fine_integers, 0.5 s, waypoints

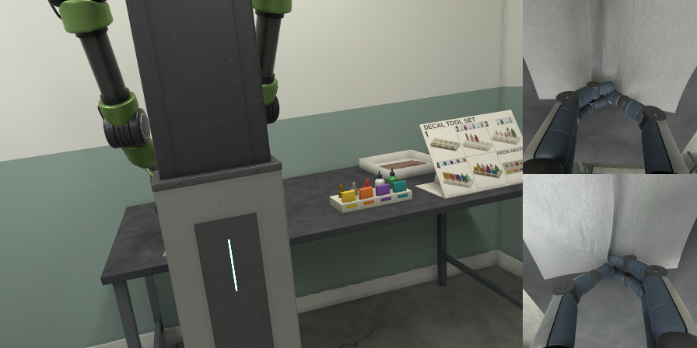R 418 -61 815, 3 0 -100, 100 -7 3, 0, tips 0 -4 141, 12 7 144, -12 7 144. L 432 144 814, 3 0 -100, -100 7 -3, 0, tips 0 3 141, 12 -2 142, -12 -8 144. Base. Camera -893 54 1331, 95 -18 -25, -21 -97 -12
41782,-6094,81457,22816,21300,300,0,0,-422,14096,1151,708,14365,-1152,720,14406,43218,14394,81435,-21326,22800,-254,0,0,331,14098,1151,-187,14240,-1152,-786,14403,0,0,0

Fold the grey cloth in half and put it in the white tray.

41765,-6065,82710,22837,21307,284,0,0,1175,13198,1151,-637,13763,-1151,-669,13795,43103,14455,82668,-21352,22823,-226,0,0,-1168,13199,1151,772,13749,-1152,801,13707,-4,-5,-1
